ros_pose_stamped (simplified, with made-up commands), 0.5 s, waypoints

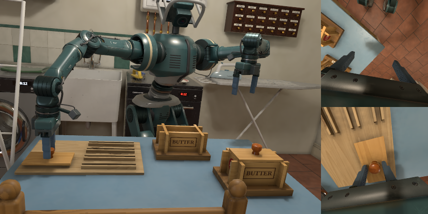R 350 -711 47, -1 0 -100, 89 -46 -1, 41. L 478 46 229, 0 0 -100, 0 100 0, 110. Base. Camera 1151 -880 424, -78 57 -26, 57 82 8
right_pose: {position: {x: 0.3497, y: -0.7107, z: 0.0469}, orientation: {x: -0.854, y: -0.520, z: 0.004, w: 0.002}}
right_gripper: {position: 0.0413}
left_pose: {position: {x: 0.4784, y: 0.0457, z: 0.2292}, orientation: {x: 0.000, y: 1.000, z: 0.000, w: 0.000}}
left_gripper: {position: 0.1100}
base: {forward: 0.0000, left: 0.0000, turn_left: 0.000}

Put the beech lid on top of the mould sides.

right_pose: {position: {x: 0.3499, y: -0.7108, z: 0.0503}, orientation: {x: -0.854, y: -0.520, z: 0.004, w: 0.002}}
right_gripper: {position: 0.0013}
base: {forward: 0.0000, left: 0.0001, turn_left: 0.000}
